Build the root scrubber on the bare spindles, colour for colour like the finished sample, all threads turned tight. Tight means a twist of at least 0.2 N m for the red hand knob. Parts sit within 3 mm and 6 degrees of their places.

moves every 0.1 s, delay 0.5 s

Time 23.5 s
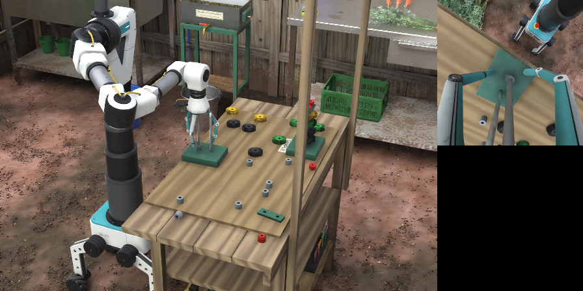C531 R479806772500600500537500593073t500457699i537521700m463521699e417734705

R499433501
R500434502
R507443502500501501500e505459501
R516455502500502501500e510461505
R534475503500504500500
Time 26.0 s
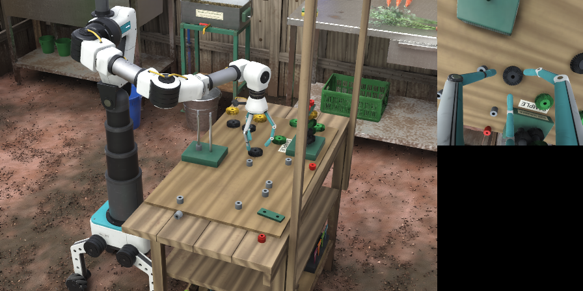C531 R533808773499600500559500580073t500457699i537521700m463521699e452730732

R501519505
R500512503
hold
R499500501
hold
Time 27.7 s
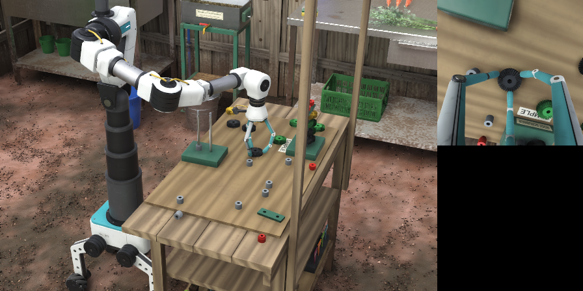C531 R534816775500600500560500580055t500465699i529517699m471517699e452735734

R493461500500497499500t500519495i474484491m526485491
R488449499500495500500t500517496i476485492m524486492e496474486
R483441499500493501500i477486493m523486493e493470483
R479439497500493501500t500516496i478486493e490469481
R474440497500493500500m523487493
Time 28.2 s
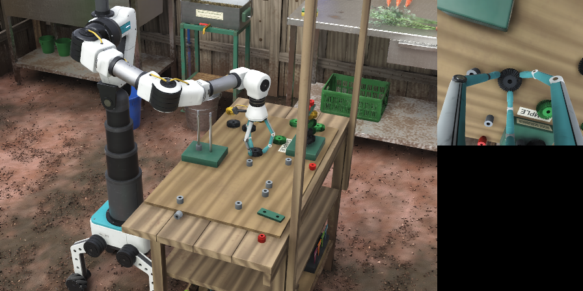C531 R534816775500600500560500580051t500468698i527516699m473516699e452734734

R470441495499493500500t500516497
R465444495499493501500
R461448494500493501500t500518496i476486492m524486492
R456453493500493501500
R450461492500493501500
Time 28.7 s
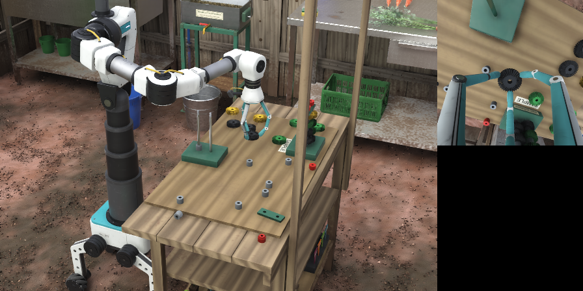C531 R530797775500600500554500584051t500467698i527516699m472516699e449724727

R446473491500493501500t500517496i477486493m523487493e465487472
R446485491500494501500
R455496493500496501500
R467502496
R482503499
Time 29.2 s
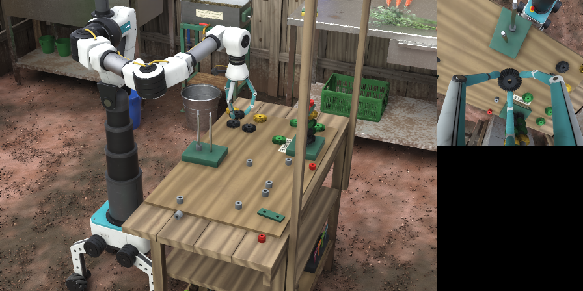C531 R515773772501600500545500589052t500467698i527516699m473516699e440713717

hold
hold
hold
hold
R500501502
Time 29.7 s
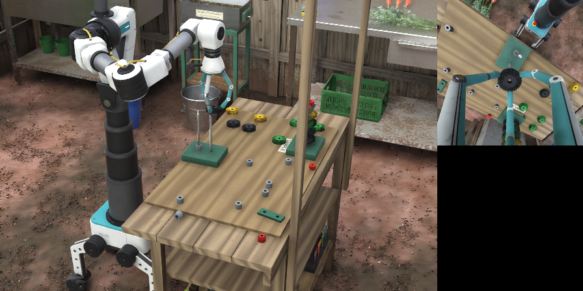C531 R493764768501600500537500593052t500467698i527516699m473516699e426710707

R501502502
R501504502
R500505502
R500506502
R499506502
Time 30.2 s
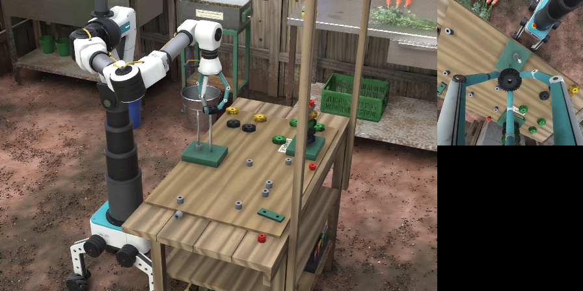C531 R490765768500600500537500593052t500467698i527516699m473516699e425711706

R499506501
R499506501
R499506501
R500506502
R500506502
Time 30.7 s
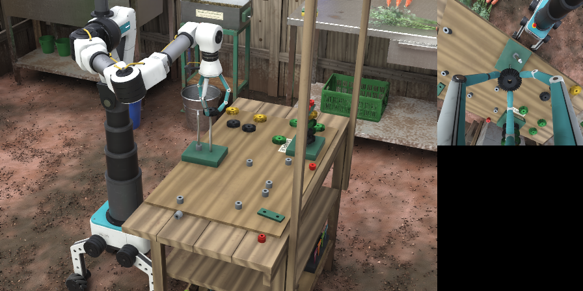C531 R491768768500600500537500593052t500467698i527516699m473516699e425712706

R500506502
R499504501
R500503501
hold
hold
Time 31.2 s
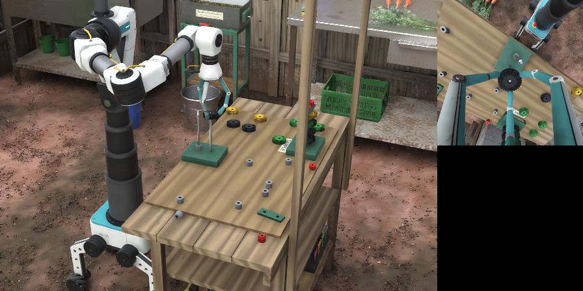C531 R491771768500600500537500593052t500467698i527516699m473516699e425714706

hold
R500510501
R500522501
R500535501i476487493m523486493
R500541502
R499545502e494521499
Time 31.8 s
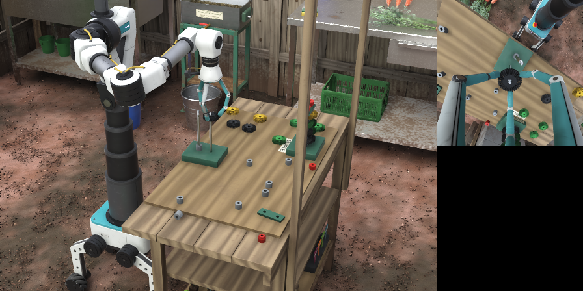C531 R491773768500600500537500593052t500467698i528516699m473516699e425715706

R499546502
R499546501
R499543501
R500535501
R500525502
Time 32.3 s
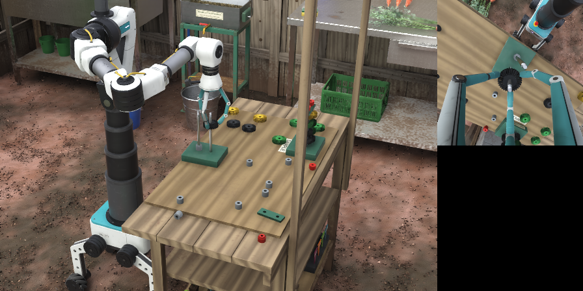C531 R491783768500600500537500593052t500467698i528516699m473516699e424720706

R500514502
hold
hold
hold
Rt500513498i482490495m517490495
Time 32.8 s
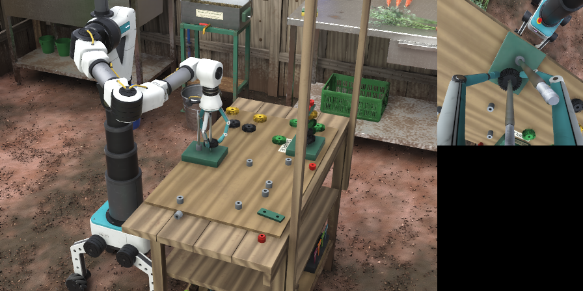C531 R491801768500600500537500593052t500467698i527516699m473516699e423730707

R500497501t500504500i494497499m506497499
R499489501t500499500i501500500m499500500
R499478501t500499500i501501500m499501500
R499461501t500498500i501501500m499501500
R499448502t500498500i501501500m499501500
R500438502t500495500i506503500m495503500e504466497
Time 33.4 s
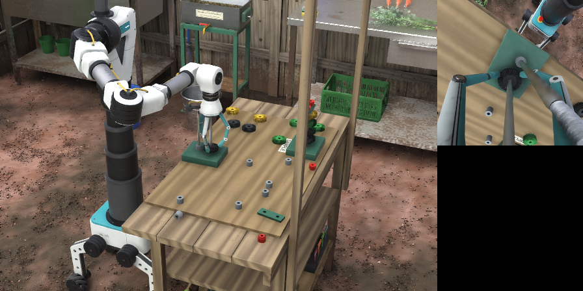C531 R491806768500600500537500593052t500467698i527516699m473516699e422732707

R499434502m494503500e504465498
R500434501e505465500
R500438502
R503450500
R509463498
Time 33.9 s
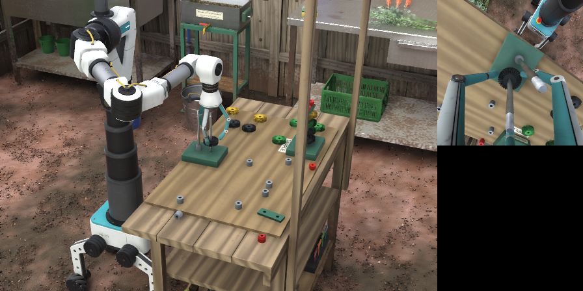C531 R491795768501600500537500593057t500464699i530517699m471517699e423727706

R524484492
R538502488
R546522485
R547535484
R543544485
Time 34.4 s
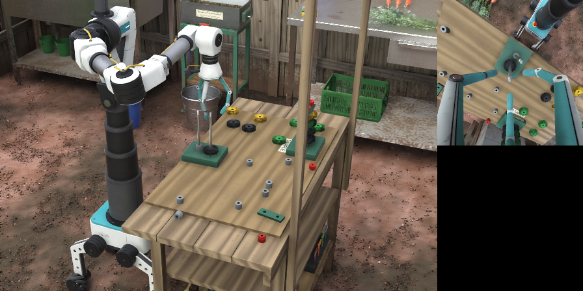C531 R491770768501600500537500593068t500460699i535520699m465520699e425712706

R538550487e514522512
R533555489e511523511
R528558491
R524558493
R520555494
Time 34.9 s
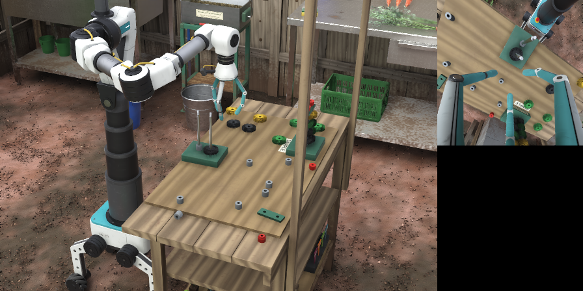C531 R506770762499600500537500593068t500460699i535520699m465520699e432714711

R514545496
R509533497
R504517500
R501506501
hold
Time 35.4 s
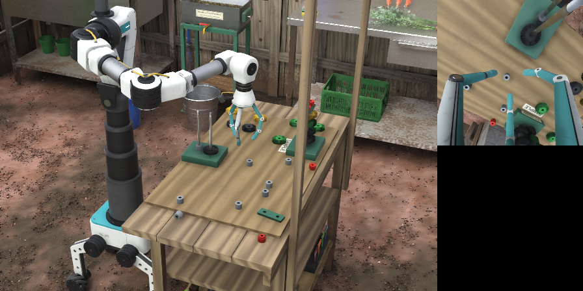C531 R521795756499600500537500593068t500460699i535520699m465520699e439724717

R499499501
hold
R500500501t500502500i498499500m502499500
R501504501t500508500i493496500m507496500
R503509502500499500500t500511500i490494500m510494500
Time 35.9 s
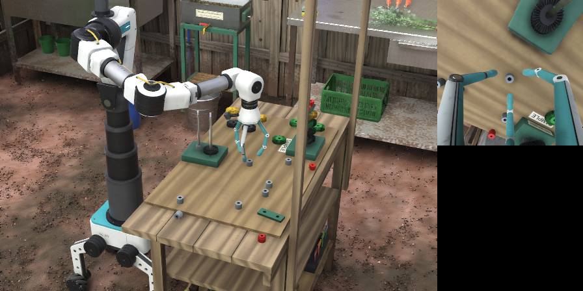C531 R525808755500600500537500593068t500460699i535520699m465520699e440731720

R503513502t500511500i490494500m510494500
R503515502t500507499i490495498m510495498
R501514502t500500501i499500500m501500500
R500512502t500502500i497498500m503498500
R500508501t500513497i484491496m516490496
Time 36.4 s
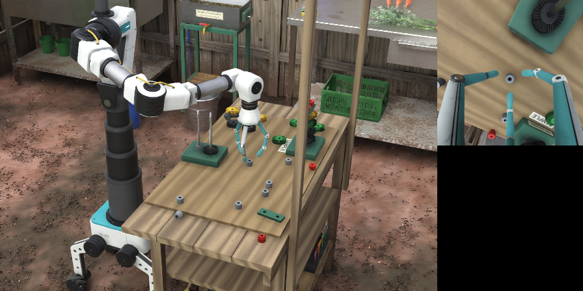C531 R526810755500600500537500593058t500465699i531518699m469518699e440731720

Rt500501501i500500501m500500501
Rt500496501
Rt500493502i510506503m490506503
Rt500498500i504502500m496502500
Rt500503500i497498500m503498500
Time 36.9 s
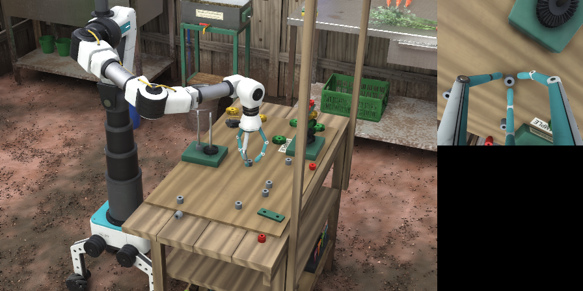C531 R527815755500600500536500593041t500472699i523513699m477513699e441734722

Rt500509500i491495500m509495500
R499498502t500503499i496498499m504498499
Rt500514496i483490494m517490494
Rt500503500i497498500m503498500
Rt500497502i503502502m497502502
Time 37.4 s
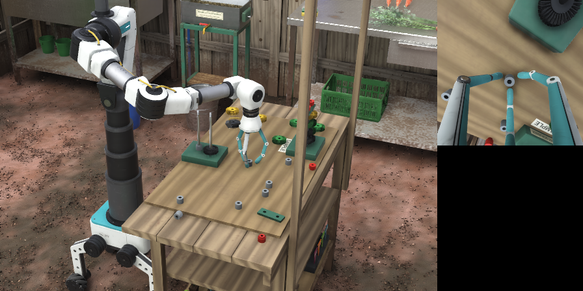C531 R527817755500600500536500593041t500473699i523513700m477513700e441735722

Rt500508497i487493495m512493495
Rt500522491i471484486m528484486
R499497501t500531487i462478480m538478480
R497488502t500530488i462478480m538478480e500492497
R494476503t500530488i462477479m539477479
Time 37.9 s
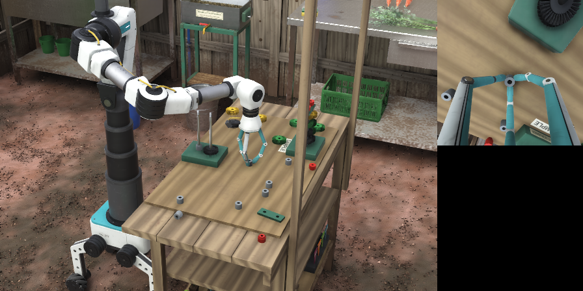C531 R527816755500600500536500593021t500482699i514508699m486508699e441735722

R488460505
R481448508
R475440509
R472438511m538478480
R469440511e486472484
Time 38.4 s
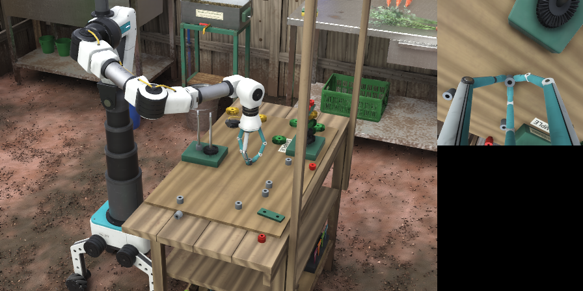C531 R527815755500600500536500593017t500484697i512508698m488507698e441734722

R467441512
R463442513
R460445515t500529489i462478480m537478480
R456452516
R454462517
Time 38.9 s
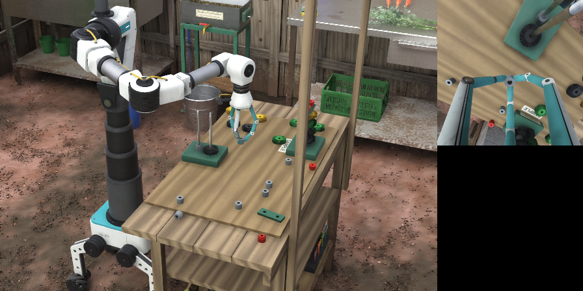C531 R519794758501600500536500593017t500484697i512507698m488507698e437725715

R460479514
R469494512t500527489i464478480m536478480
R483502507
R493502504i464479481m536479481
Rt500528489i463479480
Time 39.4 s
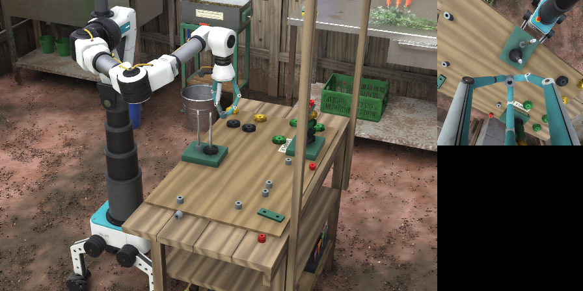C531 R500768764501600500536500593017t500484697i512508698m488507698e430714709

Rm537478480
hold
hold
R500500502
R500502503
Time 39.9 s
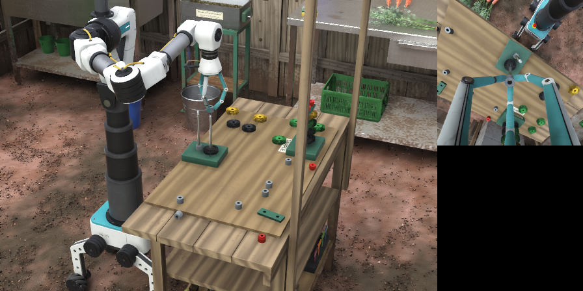C531 R490765767500600500536500593017t500484697i512507698m488507698e425712706

R500504503500501500500
R500505502
R500506502
R499506501
R499506502
R499506502e498501499
R500506502
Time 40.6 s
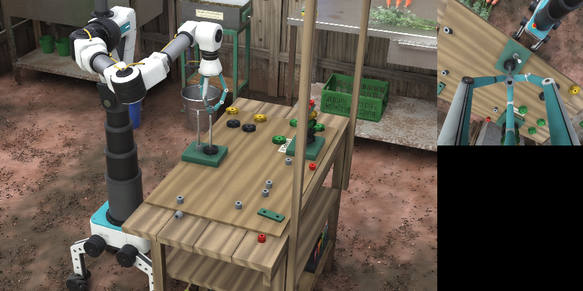C531 R491766768500600500536500593017t500484697i512508698m488507698e425712706

R500506501
R499506501
R499506501
R499504502
R500502502
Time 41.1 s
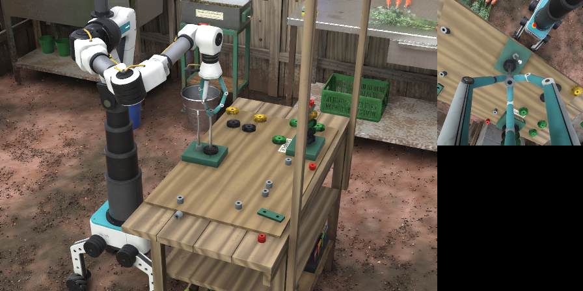C531 R491770768500600500537500593017t500484697i512508698m488507698e425714706

hold
hold
hold
R499509501
R499521501
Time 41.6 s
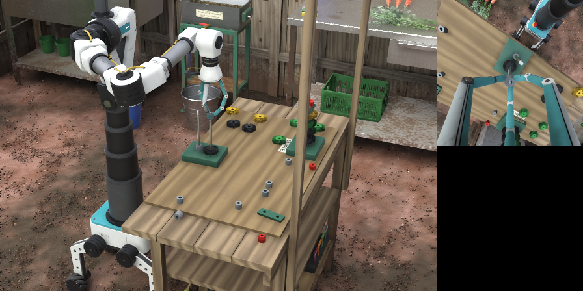C531 R491773768500600500537500593017t500484697i512508698m488507698e425715706

R500533501
R500540502
R500543502t500527490i463478480m537479480
R500545502
R499544501
R499542501e494519501
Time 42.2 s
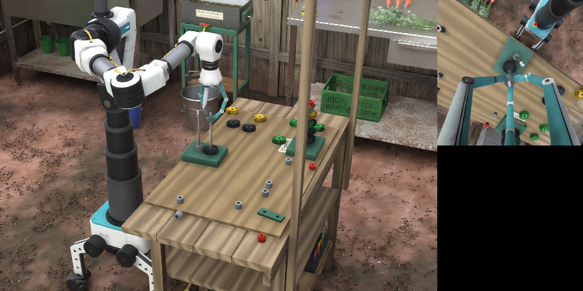C531 R491777768500600500537500593017t500484697i512507698m488507698e425717706

R499534501
R500524501i463479480m536479481
R499513502
hold
R499501502
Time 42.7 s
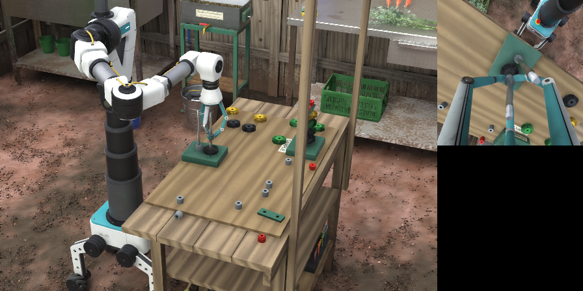C531 R491797768500600500537500593017t500484698i512507698m488507698e423727706

hold
hold
R500499501
Rt500520493i472484487m527484487
Rt500507498i490494497m510494497
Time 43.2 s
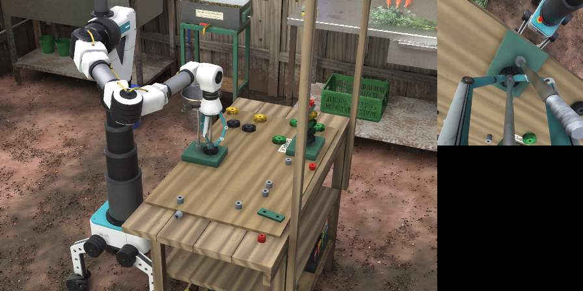C531 R491805768500600500537500593017t500484698i512507698m488507698e422731707

Rt500499500i501500500m499500500
Rt500499500i501501500m499501500
Rt500499500i501501500m499501500
Rt500498500i501501500m499501500
Rt500494500i506503500m493503500
Rt500487501i512507501m487507501
R499498502t500483501i516509501m484509501
Rt500481501i516510501m483509501
Rt500488500i511507500m489506500
Rt500495500
R500499501
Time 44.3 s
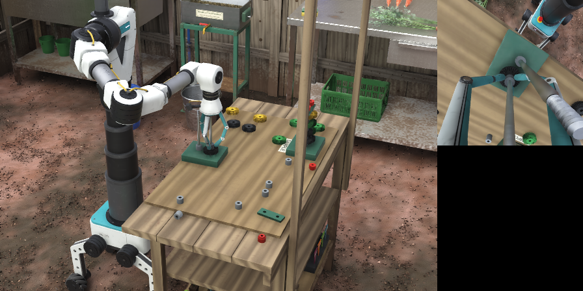C531 R491805768500600500537500593026t500479698i516509699m484510698e422731707

Ri501500500m499501500
R500498501
R499490501
R499479501
R499463501
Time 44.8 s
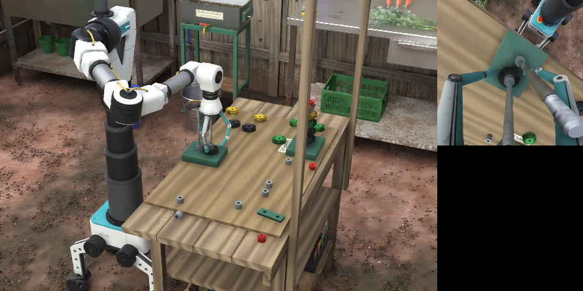C531 R491805768500600500537500593073t500457699i537522700m463521699e422731707

R500450502
R500440502
R500435502e504467498
R499434502e504465499
R499437503e505466501
R502447506e508472504
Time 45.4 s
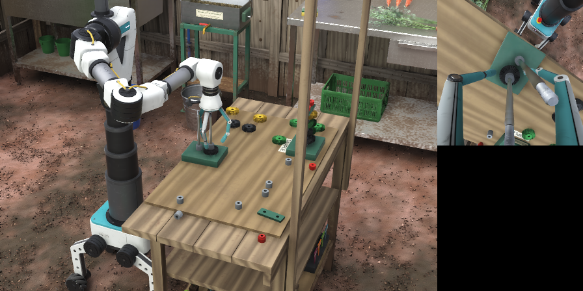C531 R491799768500600500537500593074t500457699i537522700m463522699e423729707

R507460512e511471507
R516480525499503501500e522475514
R525496537499505500500e533483523
R531513546500507500500e538498529
R533523549500508500500
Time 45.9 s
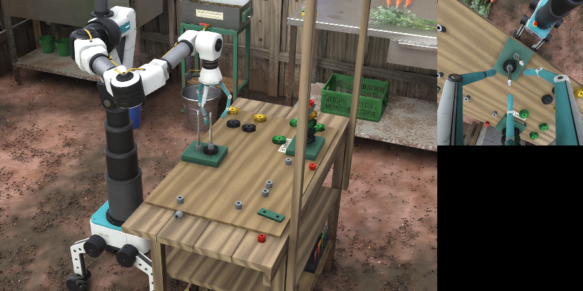C531 R491772768500600500537500593074t500457699i537522700m463522699e425715706

R532529548500508500500
R531533547500508499500
R530535546500508499500
R529537545500508499500
R529539543500508499500
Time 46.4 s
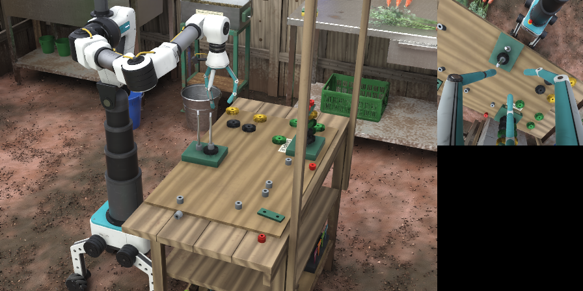C531 R499764779500600499541501591074t500457699i537522700m463522699e436705714

R528541542500508499500
R527543541500508499500e522521540
R525544540500508499500e518524539
R524544537500508499500e515530540
R521543533500507499500
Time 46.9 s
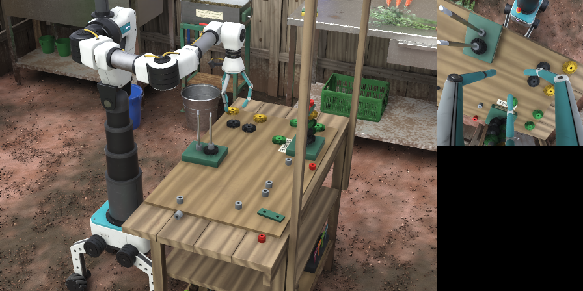C531 R512777797499600499551501586074t500457699i537522700m463522699e453713731

R516536525500505499500
R511526518
R506514510
hold
hold
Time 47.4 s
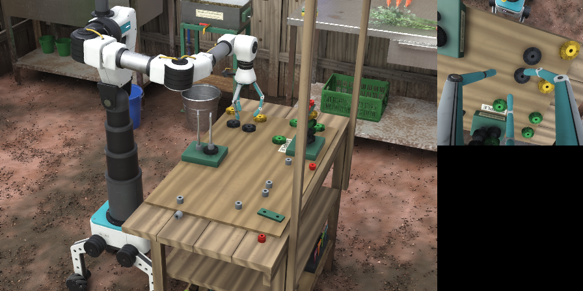C531 R525798816499600499563501578074t500457699i537522700m463522699e464723750

hold
R498508504
R498516506
R498521507
R500519505500501499500
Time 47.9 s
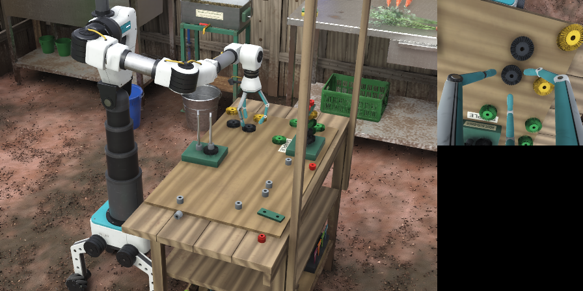C531 R531809823499600499566501575074t500457699i537522700m463522699e466730759

R500512502
R499506501
hold
hold
hold
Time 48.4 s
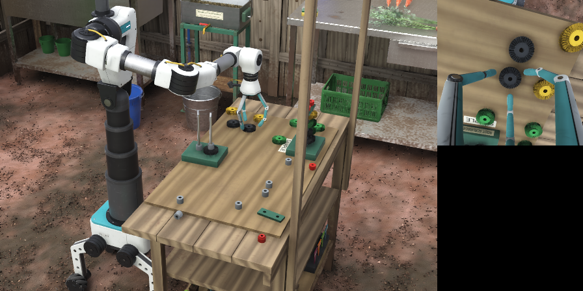C531 R530813824499600499566501575074t500457699i537522700m463522699e466733760

Rt500505500i495497500m505497500
Rt500511500i490494500m510494500
Rt500505500i494496499m506496499
Rt500515497i480489495m519489495
Rt500527493i467481489m533481489
Rt500534490i460477484m540477484
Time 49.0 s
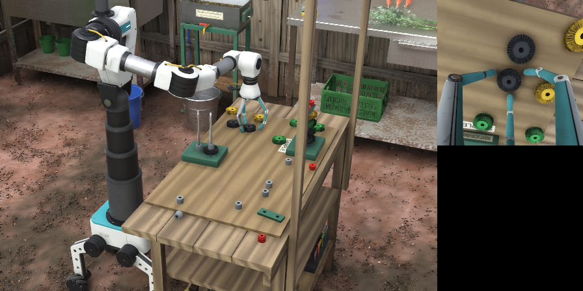C531 R530817825500600500567500575074t500457699i537522700m463522699e466735760

R499494500500499500500t500531491i462478485m538477485
R497485499t500527492i465480487m535479487
R493472495500498500500t500525493i467481488m532480488
R487460489500497500500t500524494i469482489m531481490e497478478
R481452482500495500500t500523494m530481490
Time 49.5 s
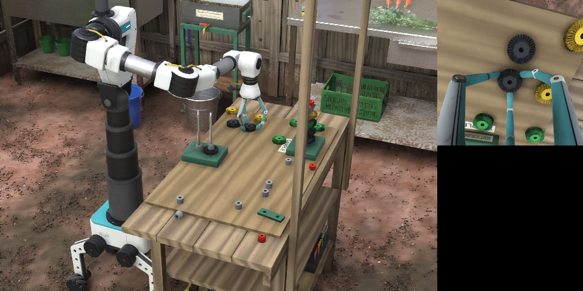C531 R530817825500600500567500575053t500466698i528516699m471516698e466735760

R476449475500493500500i470483490
R472451472500493501500t500522495m529481490
R469453470500493501500
R468455469500493501500
R467457467500493501500
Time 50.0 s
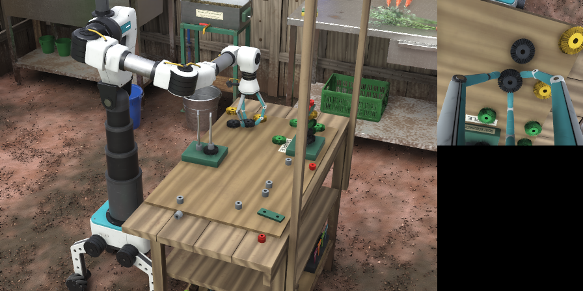C531 R528810823501600500565500576052t500468698i528516698m472517698e465731756

R465460466499493501500t500521495i472483491m529483491
R465462465499493501500e473478463
R463465464499493501500
R462467462500493501500
R460471461500492501500
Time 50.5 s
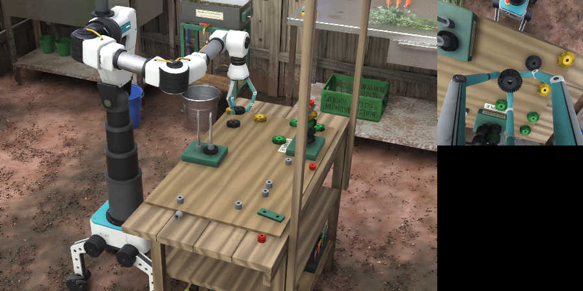C531 R517788811501600500557499582052t500468698i528516698m472517698e458720739

R460475460500492501500
R459481459499493501500i471484491m527482491
R460489460499494501500
R465496465499495501500
R473502474
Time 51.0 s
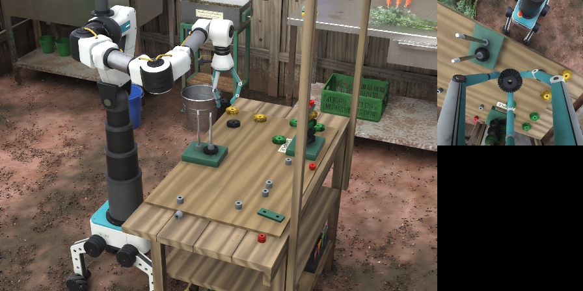C531 R501772794501600500547500588052t500468698i528516699m472517698e445712722

R483504485
hold
hold
hold
hold
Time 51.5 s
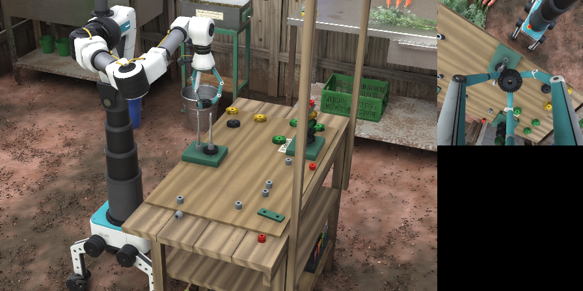C531 R484765778501600500538500592052t500468698i528516699m472516698e426709707

R499499501
R499500501
R499501502
R500503502
R500504502
